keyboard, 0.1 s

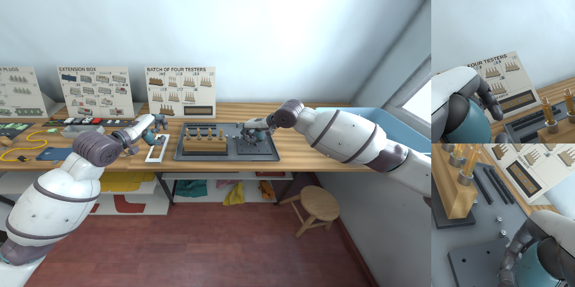R 173 513 520, -1 100 0, -64 -1 77, 0, tips 24 48 134, 27 67 136, 9 54 93. L -218 410 471, 40 80 45, -7 51 -85, 10, tips 24 -36 133, 26 -80 135, 9 -54 92. Base. Head 0 45. Camera 545, 0 71 71, 100 0 0

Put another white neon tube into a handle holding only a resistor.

R> r2 middle 0 -1 -1
